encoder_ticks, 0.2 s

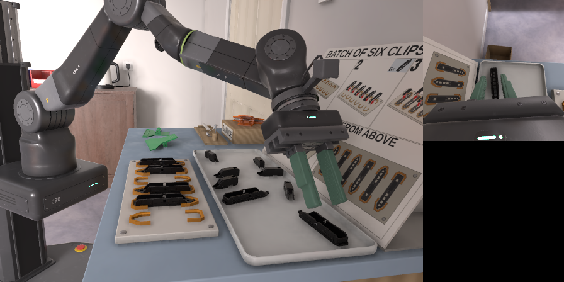R joints 1 58 47 -33 50 59, 845 -157 51, 45 -42 -79, -69 -72 0, 31. Torso joints 289. Camera 867 -558 214, -42 87 -24, 89 44 4
2056,2713,2581,1673,2616,2719,31,289

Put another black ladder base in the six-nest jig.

2057,2719,2583,1670,2607,2724,31,289
